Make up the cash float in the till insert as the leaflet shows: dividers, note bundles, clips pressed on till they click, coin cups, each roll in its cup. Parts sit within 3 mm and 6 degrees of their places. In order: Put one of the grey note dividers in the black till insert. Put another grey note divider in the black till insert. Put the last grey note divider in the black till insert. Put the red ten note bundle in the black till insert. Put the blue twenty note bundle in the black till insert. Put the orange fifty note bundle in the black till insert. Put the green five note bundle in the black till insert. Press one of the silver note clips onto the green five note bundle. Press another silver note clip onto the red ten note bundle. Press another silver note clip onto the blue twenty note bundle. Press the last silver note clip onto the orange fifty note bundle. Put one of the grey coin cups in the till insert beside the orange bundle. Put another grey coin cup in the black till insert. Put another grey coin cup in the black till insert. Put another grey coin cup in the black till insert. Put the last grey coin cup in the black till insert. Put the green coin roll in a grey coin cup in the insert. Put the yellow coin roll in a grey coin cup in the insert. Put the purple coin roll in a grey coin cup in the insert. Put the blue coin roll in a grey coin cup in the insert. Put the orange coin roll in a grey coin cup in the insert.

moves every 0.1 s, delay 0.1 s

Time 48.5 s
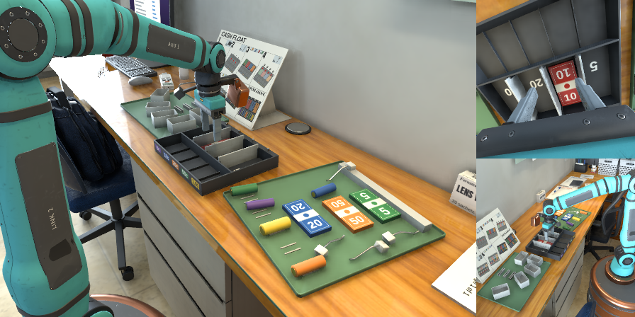C530 R483619494503600502453500588068

R550498441502542490500
R552499439500543489500
R552498437499543488500
R552499437497543488500
R551498437496543489500
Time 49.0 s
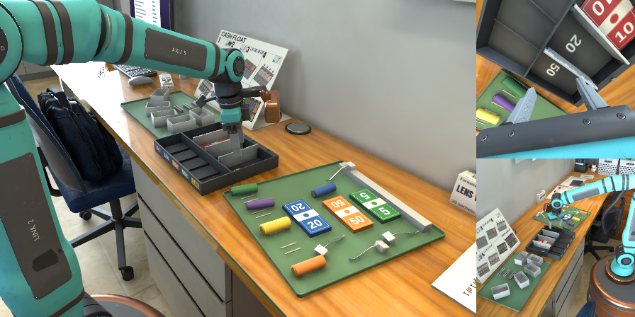C530 R505618469517598498514500599072

R551499436494544490500
R550499436493544491500
R546504439492541491500
R541512446492536493500
R531518458493528495500
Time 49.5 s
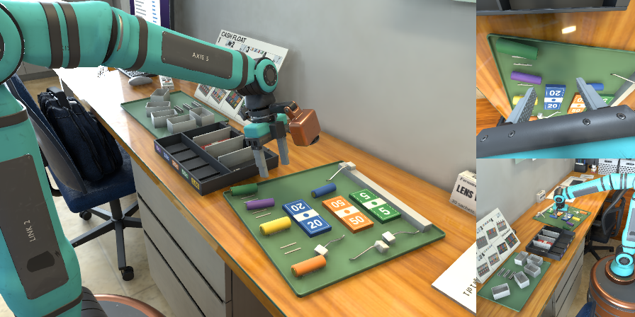C530 R528618441523595477573499569072

R521518471495519497500
R511513484496511498500
hold
hold
hold
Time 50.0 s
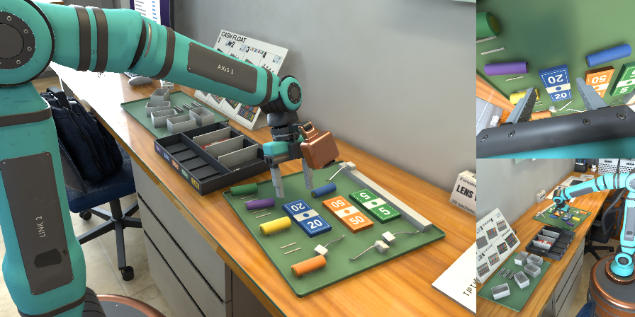C530 R537625429519591464589499545072

hold
R500505499
R499511499
R499519499
R499523499
